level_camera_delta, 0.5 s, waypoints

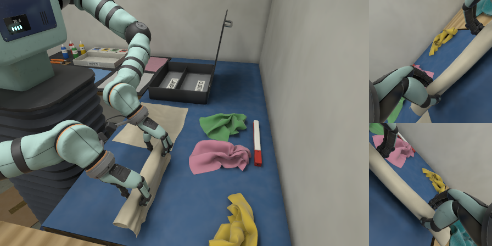R -123 459 327, 3 100 0, 97 -3 -24, 24, tips 13 23 104, 18 59 105, 4 59 105. L -82 459 492, 3 100 -1, -97 3 24, 22, tips 13 -22 104, 18 -57 105, 3 -58 105. Base. Camera 527, 0 58 81, 100 0 0

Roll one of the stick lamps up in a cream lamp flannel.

R426486519500500504485t501511497i499492498m500498499 L425486519502500504485t501487497i499510497m500504499
